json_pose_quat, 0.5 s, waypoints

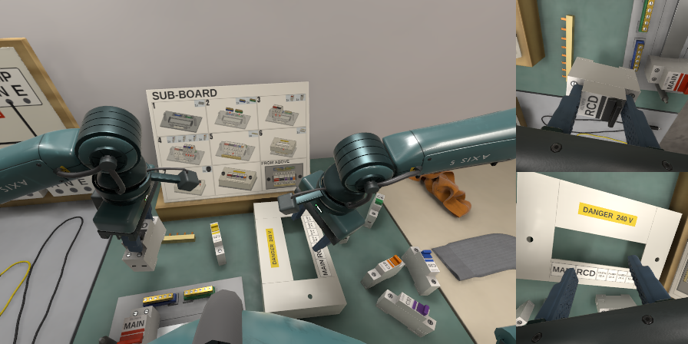R 359 -142 141, 18 15 -97, 89 39 22, 62. L 370 168 179, 7 18 -98, -99 12 -5, 47. Base. Head -7 43. Camera 112 -11 541, 73 -9 -68, -13 -99 0
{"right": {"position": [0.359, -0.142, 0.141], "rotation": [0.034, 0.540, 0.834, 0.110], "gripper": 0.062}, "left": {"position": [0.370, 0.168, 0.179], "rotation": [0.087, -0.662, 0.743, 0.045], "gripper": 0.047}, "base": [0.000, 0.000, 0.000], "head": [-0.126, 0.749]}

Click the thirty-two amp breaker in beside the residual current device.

{"right": {"position": [0.272, -0.284, 0.129], "rotation": [-0.121, 0.469, 0.872, 0.066]}, "left": {"position": [0.361, 0.153, 0.185], "rotation": [0.086, -0.660, 0.743, 0.073], "gripper": 0.037}, "head": [-0.128, 0.749]}
